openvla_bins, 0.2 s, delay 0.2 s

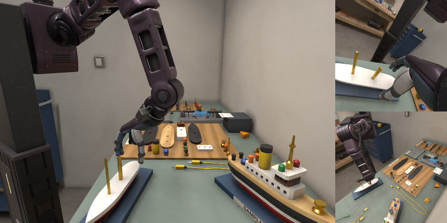R -100 116 521, -8 99 15, -82 -15 55, 63, tips 12 1 105, 20 77 106, 6 77 105, -8 34 55, -18 33 50. Base. Camera 357, -1 -97 -26

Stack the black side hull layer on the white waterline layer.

135 118 130 128 157 135 199 128 128 128 128 128 128 128 128 128 128 128 128 128 128 128 128 128 128
